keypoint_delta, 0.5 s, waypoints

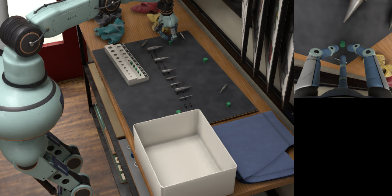R 81 1100 1874, 13 98 16, -37 -11 92, 27, tips 0 -21 147, 19 11 147, -18 11 146. Base. Camera 1151, -2 62 78, 100 3 0

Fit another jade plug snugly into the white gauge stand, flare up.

R500518499499499505502500497i500500500m500499500 B500500500
